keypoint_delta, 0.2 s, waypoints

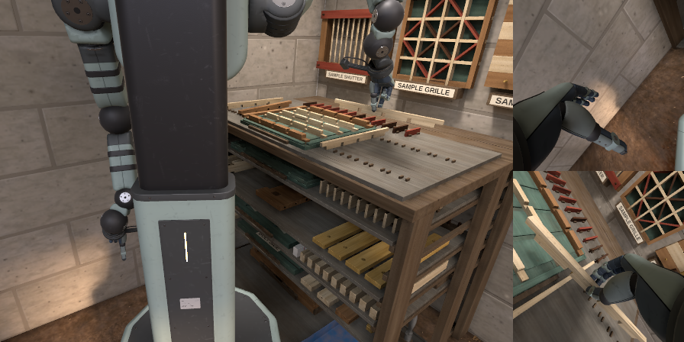R 357 198 946, 0 100 1, 64 -1 77, 5, tips 12 31 104, 20 49 105, 6 49 105, -8 36 47. L -426 660 859, -4 100 6, 50 8 -86, 81, tips 13 10 103, 18 -89 104, 3 -89 105, -11 -90 102. Base. Camera 1150, 1 40 92, 100 -3 0

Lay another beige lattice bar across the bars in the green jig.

R482501509505500503492500498t502512496i499495498m499495498r500500500 B500500500
